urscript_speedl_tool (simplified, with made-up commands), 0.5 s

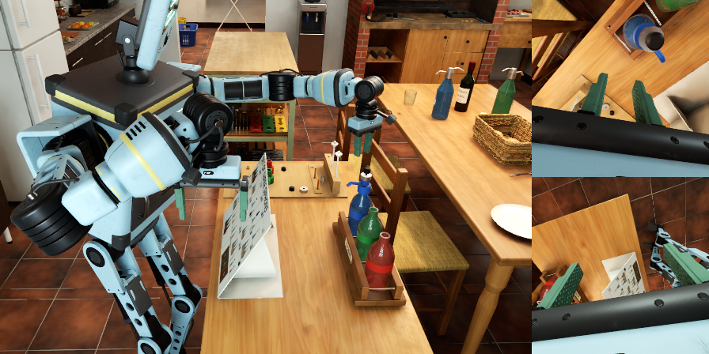R -97 497 703, 0 100 -1, -100 0 3, 110. L 327 630 1259, 2 100 -2, -81 1 -58, 35. Base. Camera 941, 1 50 86, 100 -2 0

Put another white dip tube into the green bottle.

right: speedl(in_tool([0.000, 0.000, 0.000, 0.00, 0.00, 0.00]), a=5)
right: rq_move(0)
left: speedl(in_tool([-0.167, -0.101, 0.011, 0.04, 0.08, -0.72]), a=5)
left: rq_move(175)
set_base([0.000, 0.000, 0.000])
